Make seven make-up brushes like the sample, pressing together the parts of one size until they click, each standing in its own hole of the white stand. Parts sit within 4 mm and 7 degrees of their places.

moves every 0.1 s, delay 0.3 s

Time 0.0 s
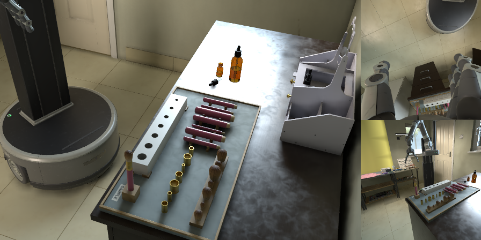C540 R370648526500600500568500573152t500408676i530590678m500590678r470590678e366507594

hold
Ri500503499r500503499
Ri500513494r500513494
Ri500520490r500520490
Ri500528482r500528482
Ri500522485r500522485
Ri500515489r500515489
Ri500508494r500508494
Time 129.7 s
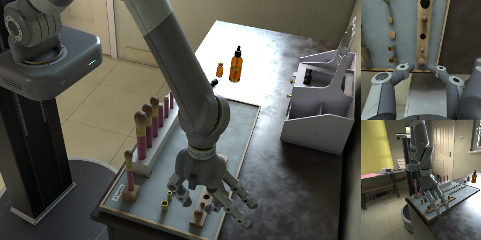C540 R519695407503600500594498467032t500471675i530624657m500527678r470625657e464562461

R500500501
hold
hold
hold
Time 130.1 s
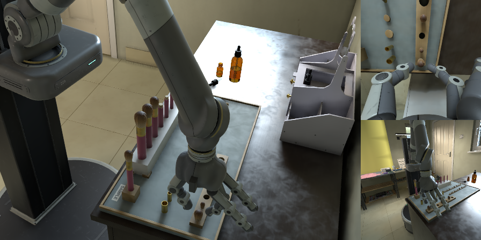C540 R519696407503600499594497467032t500471675i530624657m500527678r470625657e465563460

R500502500m500498499
R500505500t500505499i500498502m500491497r500498502
R500508500t500502500i500501500m500499500r500499500
R500509499t500506499i500498502m500491498r500498501
R500507500t500499500i500501499m500502501r500501499
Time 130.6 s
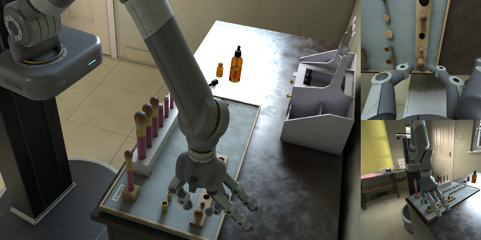C540 R519697407503600499594497467031t500471675i530624657m500526678r470625657e465563460

R500505500t500499501m500503501r500505496
Rr500505496
Rr500503497
hold
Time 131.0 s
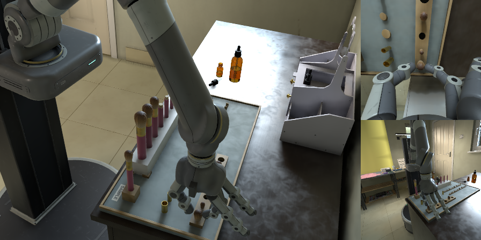C540 R519700407503600499594497467023t500474675i530623659m500521677r470620661e466565459

Rr500501499
Rt500504500m500496500r500502498
Rt500505500
Rt500505500m500495500
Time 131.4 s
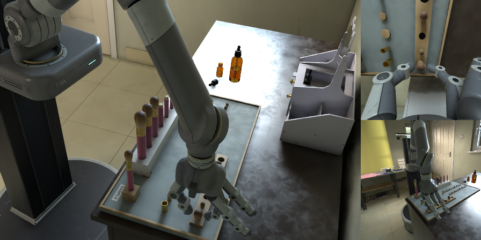C540 R519701406503600499594497467029t500473676i530623659m500525678r470622660e466565459

Rt500505500m500495500
Rt500505500m500495500
Rt500502500m500499500
Rt500515494i500500499m500477490r500501499
Rt500530484i500497503m500456473r500498502
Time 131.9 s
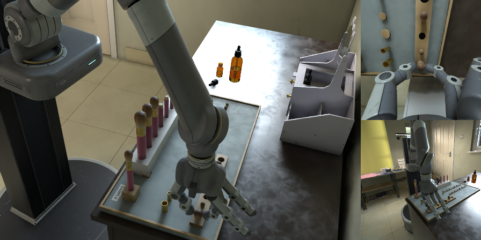C540 R519701406503600499594497467019t500477676i530623659m500520678r470621660e466565459

Rt500541474i500493505m500443456r500494505
Ri500493506m500444458r500492506
Rt500539476i500492506r500491506
Rt500537479i500492505m500445461r500493505
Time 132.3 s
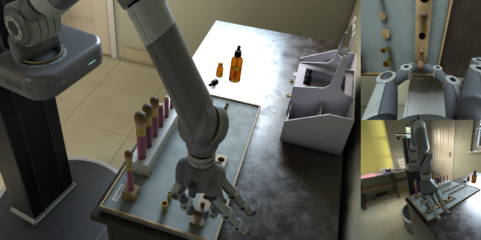C540 R519701406503600499594497467013t500480675i530619662m500517677r470620662e466565459

Rt500532483i500492505m500450468r500492505
Rt500523489i500495503m500463480
Rt500508497i500502499m500486495r500499500
Rt500499500i500505497m500500501r500505497
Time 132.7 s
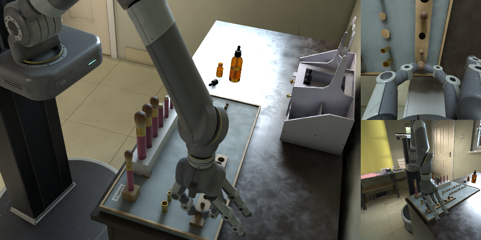C540 R519701406503600499594497467013t500482674i530609669m500518677r470610668e466565459

Rt500498500i500505497m500502500
Rt500497500m500502500
Rt500497499m500503499
hold
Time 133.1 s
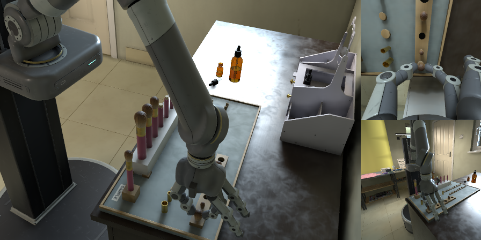C540 R519701406503600499594497467016t500480675i530610668m500519678r470610669e466565459

Rt500498500i500501499
Rt500498501i500506495m500502500r500506495
Rt500497501i500509493r500509493
Ri500510492m500502501r500510492
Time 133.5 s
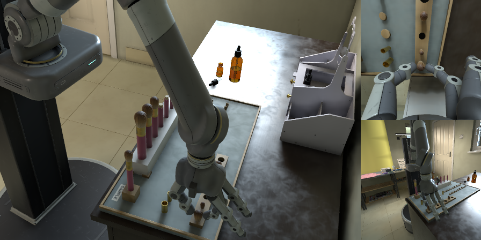C540 R519701406503600499594497467021t500477674i530612667m500522677r470612668e466565459

Rt500498501i500507494r500508493
Rt500498501
Rt500503501i500503498m500496500r500503497
Rt500505500m500495500r500502498
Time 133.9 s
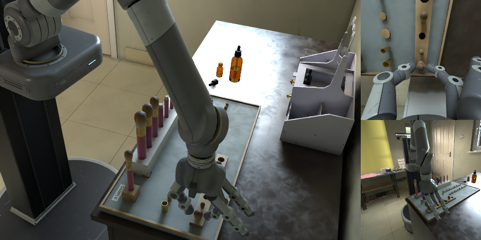C540 R519701406503600499594497467026t500475675i530620661m500524678r470619662e466565459

Rm500495500
Rt500505500m500495500
Rt500505500m500495500
Rt500501500m500498500
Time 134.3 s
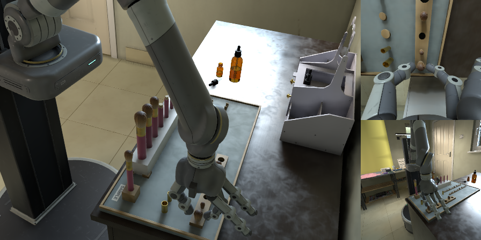C540 R519701406503600499594497467021t500476676i530625657m500521678r470624657e466565459

Rt500516493i500499501m500475488r500497503
Rt500530484i500495504m500454472r500494505
Rt500541475i500492507m500442456r500493506
Rt500539476i500491507m500444457r500492506
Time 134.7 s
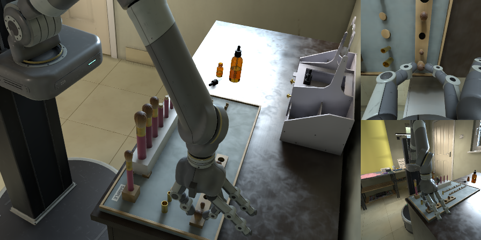C540 R519701406503600499594497467016t500479676i530624658m500518678r470624657e466565459

Rt500539476i500492506m500443457r500492506
Ri500492506r500492506
Ri500492505r500492505
R499499500i500492505r500492505
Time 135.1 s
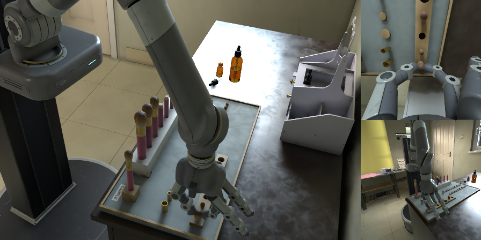C540 R519701407503600499594497467012t500481674i530616665m500517677r470616663e466565459

R499492500i500496503r500492505
R499485500i500495503r500492505
R495486502500501500500i500496502r500492505
R489491505500503500500i500501499r500493504
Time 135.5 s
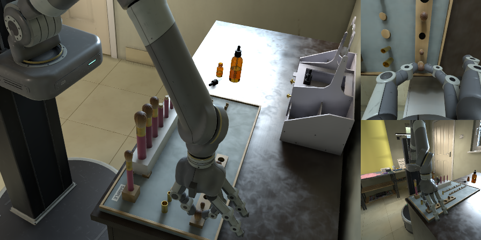C540 R519700407503600499594497467012t500482674i530606671m500518677r470607670e466565459

R477490509500506500500
R465488513500509500500
R461490515500509500500
R465496514500508501500
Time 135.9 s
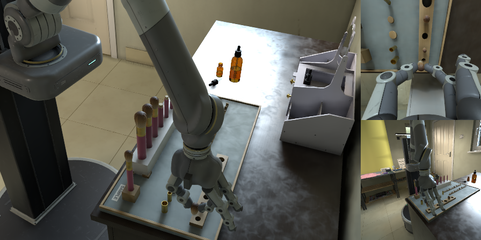C540 R516695408504600499593496464012t500482674i530600675m500517677r470598675e463561461

R477501509500506501500
R489504504
R496503501
hold
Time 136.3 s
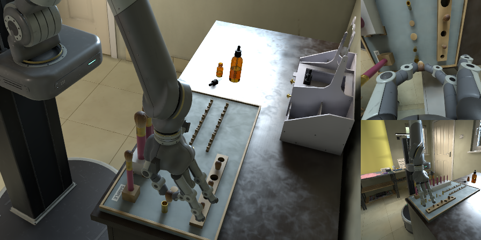C540 R500692414504600498588496452012t500482674i530603674m500517677r470597676e455551467

hold
hold
hold
R500502500
R500504500500500499500
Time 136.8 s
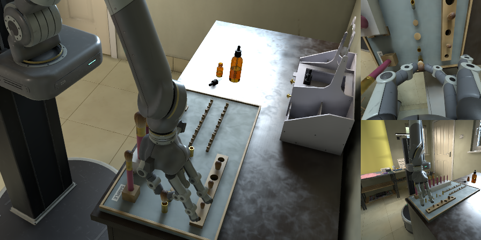C540 R498693415503600498587496451012t500482674i530603674m500517677r470597676e454550467

R500506500500500498500
R499508500500500498500
R499509500500500498500
R499509501
R499509501
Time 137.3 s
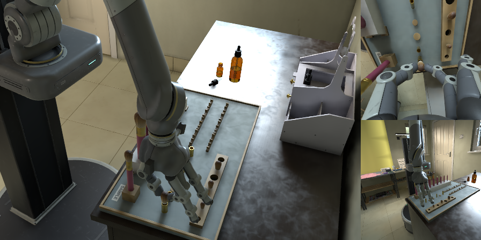C540 R498695415505600498587495451012t500482674i530603674m500517677r470597676e454551466

R500509501
hold
R499508501
hold
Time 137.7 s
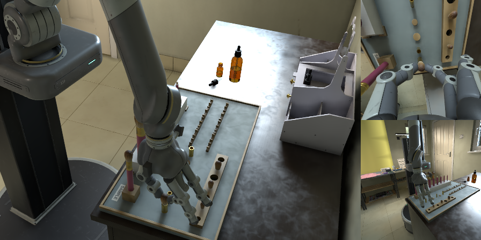C540 R498696415507600498587493451012t500482674i530603674m500518677r470597676e454551465

hold
R499510501
R499511501
R499511501
R499512501
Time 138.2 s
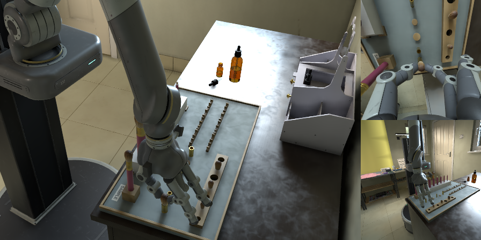C540 R498696415507600498587493451012t500482674i530603674m500518677r470597676e454552465

hold
hold
hold
R499503501
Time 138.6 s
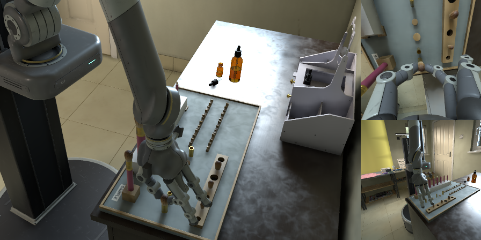C540 R498697415507600497587492451012t500482674i530603674m500518677r470597676e454552465

R499496501
R499490503
R500484507500500500500
R502476515500499500500
R504466523500498500500
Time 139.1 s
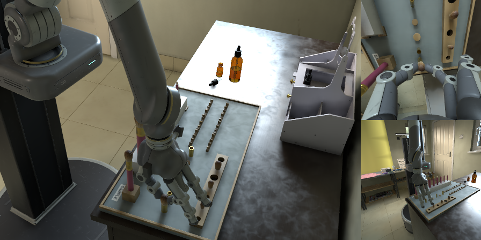C540 R498696415507600498587493451012t500482674i530603674m500518677r470597676e453551465

R505458530500497500500
R505456536500497501500
R505460540500497501500
R505465545501497500500
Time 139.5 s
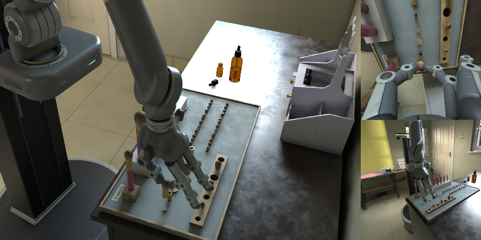C540 R499686421507600498588493453012t500482674i530603674m500518677r470597676e448545473

R505472550501497500500
R506479553501497501500
R505484556501497501500
R501487556500497500500
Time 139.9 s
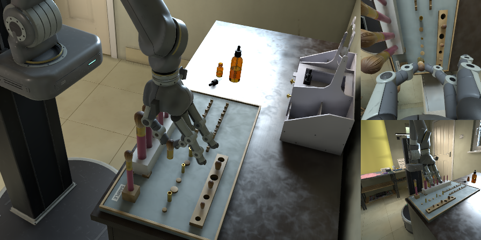C540 R501668439508600498590492457012t500482674i530603674m500518677r470597676e436536487

R491491554500496500500
R483496551501496500500
R480503543501497500500
R480508534501497501500
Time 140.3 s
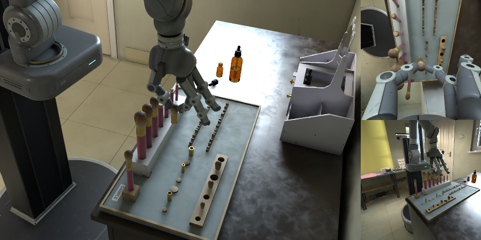C540 R503660463508600498592492461012t500482674i530603674m500518677r470597676e425531497

R486509521501498501500
R494507510501499500500
R498504503
hold
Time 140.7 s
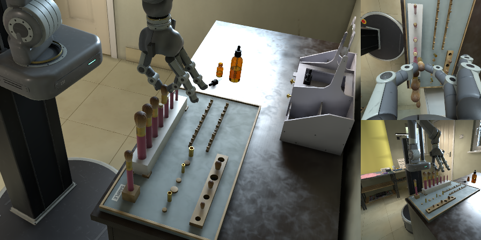C540 R494660483508600498594492466012t500482674i530603673m500518677r470597676e414530503

hold
hold
hold
R500502499
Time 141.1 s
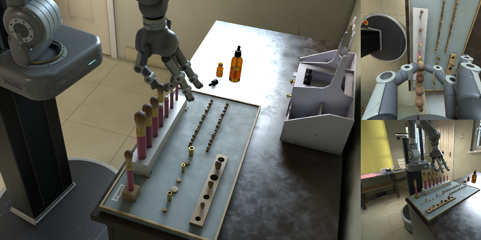C540 R493662485508600499594492467012t500482674i530603673m500518677r470597676e414530503

R500504499
R500506499
R500508499
R500508500
R500508500
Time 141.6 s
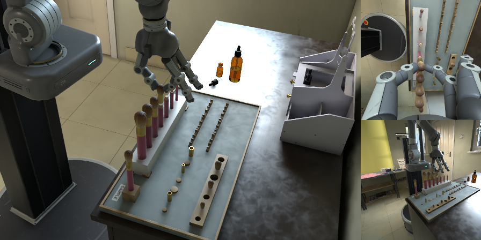C540 R493663485507600499594493467012t500482674i530603673m500518677r470597676e415530503

R499510500500500500500
R499511500
hold
hold
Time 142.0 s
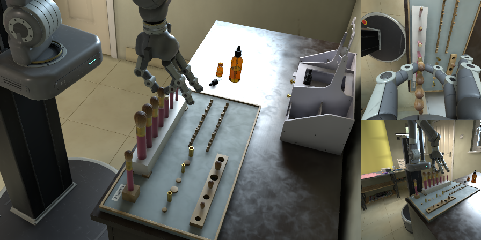C540 R493665485508600498594492467012t500482674i530603673m500518677r470597676e416530502

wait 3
R499509501
R499506501
R499502500
R499498500
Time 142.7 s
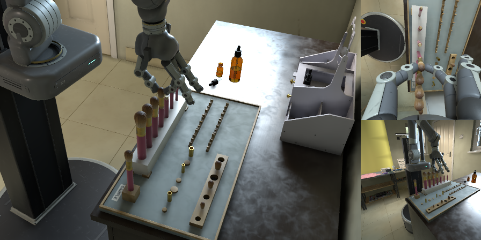C540 R493665485509600498594491467012t500482674i530603673m500518677r470597676e416530502

R500496500
R501494500
hold
hold
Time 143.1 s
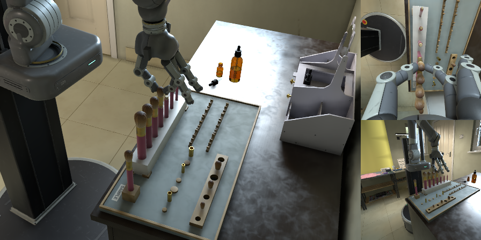C540 R493664485508600498594492467012t500482674i530603673m500518677r470597676e415530503

hold
hold
hold
R500501500
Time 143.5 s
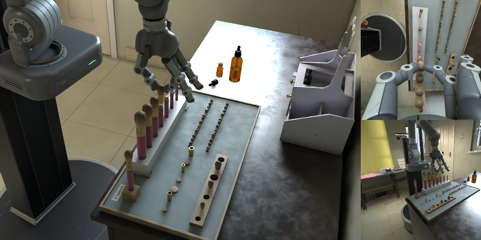C540 R493663485508600499594492467012t500482674i530603673m500518677r470597676e414530503

R500503500
R499506499500500499500
R499507499
R500507500
R500507500
R500505500
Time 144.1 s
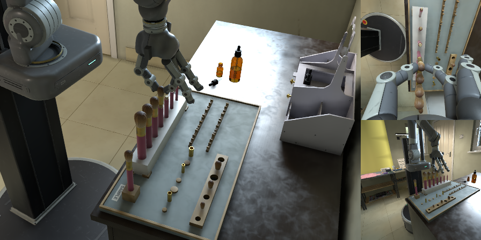C540 R493664485508600499594492467012t500482674i530603673m500518677r470597676e415530503

R500503500
hold
hold
hold
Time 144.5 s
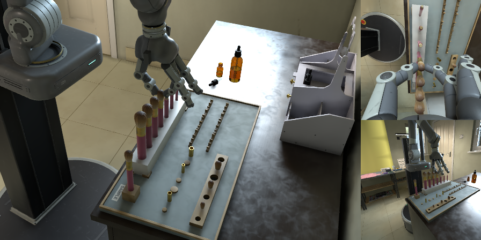C540 R493667485509600499594491467012t500482674i530603673m500518677r470597676e417530502

R500500500
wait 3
Rt500524488i500503498m500460478
Rt500504499i500501500m500492498
Rt500499500m500501500
Rt500498500m500502500
Rt500497500m500502500
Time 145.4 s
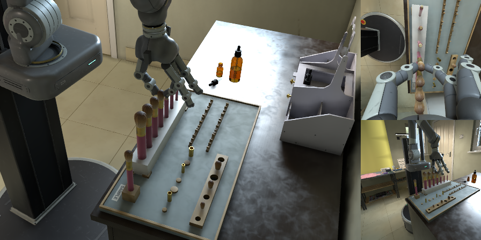C540 R493667485509600498594491467013t500481674i530602674m500518678r470597676e417530502

Rt500497500i500498501m500502500
Rt500496500i500501499m500504500r500503498
Ri500503498
Ri500511493m500502500r500513492
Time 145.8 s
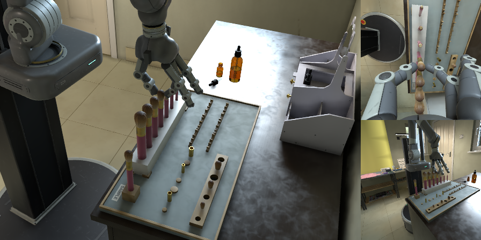C540 R493667485509600499594491467019t500479674i530603673m500521678r470597676e417530502

Rt500498501i500516489m500501500r500516490
R500497498t500498501r500519488
R499490494500500501500t500498501i500509493r500516489
R500482488t500498501i500506494r500510492
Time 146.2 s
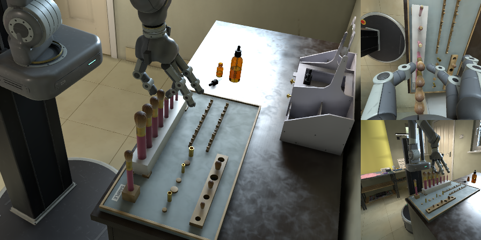C540 R493667485509600499594491467026t500476674i530612668m500525678r470607670e417530502

R505475481500500502500i500506495r500505495
R512478476500500503500r500503497
R525494473r500503497
R537512472500500502500i500504496r500503497
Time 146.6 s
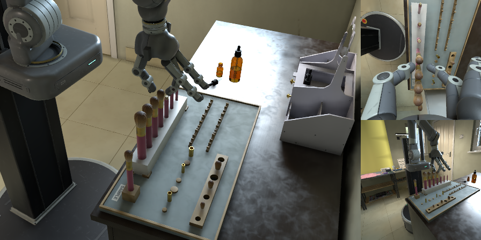C540 R493660480507600499594493467028t500474676i530619662m500525678r470620661e414530502

R543524473r500503497
R543532474500500501500r500503497
R540538475i500504496r500503497
R538542476r500503497
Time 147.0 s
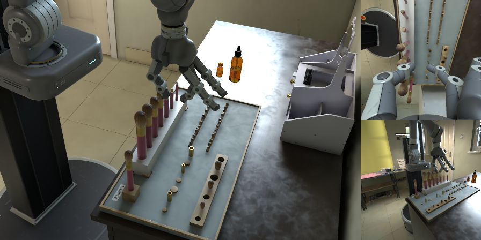C540 R506661469504600499594496467028t500473676i530623659m500525678r470619662e426531498

R536544477r500503497
R533544478
R528541482r500505496
R520535487
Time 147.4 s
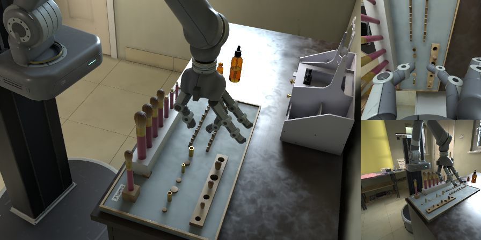C540 R523678458502600500594498467028t500473676i530622660m500525678r470617664e451542489

R511524493
R505513498r500505496
R502505500r500505496
hold
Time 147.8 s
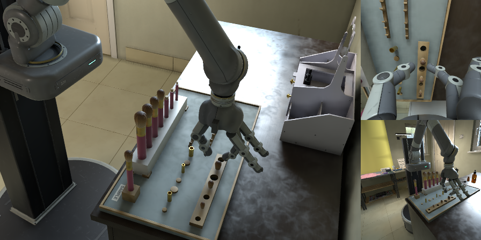C540 R534695450502600499594498467028t500473676i530622660m500525678r470619662e468555481

R499500500500500500500
Rr500502498
R500500500
hold
hold
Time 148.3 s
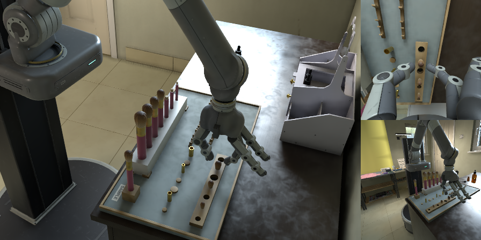C540 R535697450503600499594497467028t500473676i530622660m500525678r470623659e470557480

R500502500t500501500i500503497m500498500r500502498
R500505500t500503499i500502498m500494498r500501499
R500507499t500501500i500503497m500499500r500502498
R500508499r500503497
R500507499i500503497m500502501
R500505500
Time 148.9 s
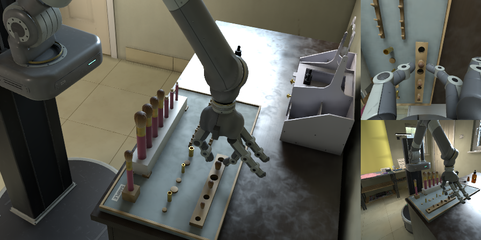C540 R535699450503600499594497467024t500474675i530621660m500522677r470622659e470558480

R500502500
Ri500503497r500504496
hold
Ri500503497
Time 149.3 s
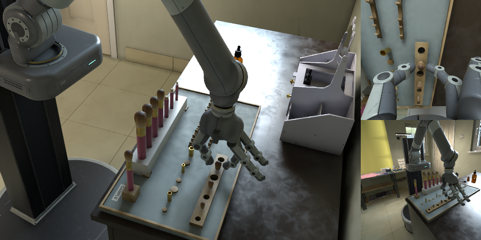C540 R535701450503600499594497467026t500474676i530619662m500523678r470622659e472560479

Rt500504500i500506495m500496500r500502498
Rm500495500
Rt500505500m500495500
Rt500505500m500495500r500503497
Rt500504500m500495500
Rt500505500m500498500
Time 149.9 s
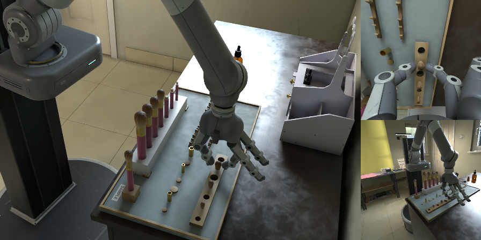C540 R535701450503600499594497467019t500477676i530623659m500520678r470621660e472560479

Rt500514494i500499501m500477489r500502498
Rt500529485i500495504m500455472r500499501
Rt500539475i500491507m500442454r500495504
Ri500492507m500443456r500493505
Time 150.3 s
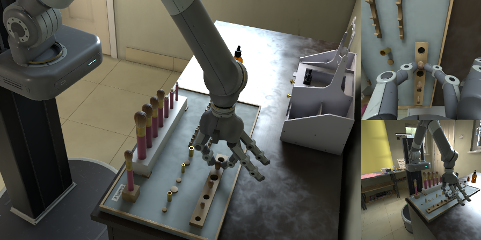C540 R535701450503600499594497467013t500481676i530624658m500517678r470620661e472559479

Rt500538476i500492506r500492506
Ri500492506m500442456r500492505
Rt500537477i500492505m500442455r500492505
R500499500i500492505r500493504
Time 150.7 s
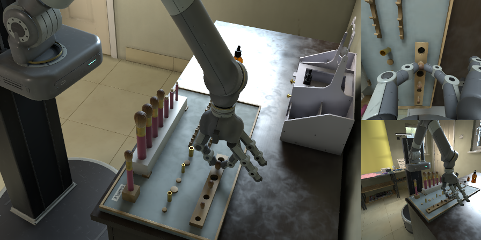C540 R535701450503600499594497467009t500483674i530616664m500516677r470614666e472560479

R500492500i500493504r500493504
R499485501i500493504r500493504
R496485504i500494503r500494503
R491490508i500495503r500495502
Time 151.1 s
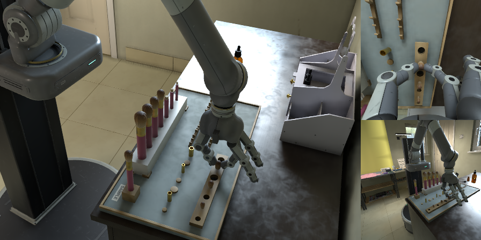C540 R535701450503600499594497467009t500483674i530607671m500516677r470605671e472559479

R479490517i500495502
R469488526r500496501
R466491529
R469496526i500497501r500498501
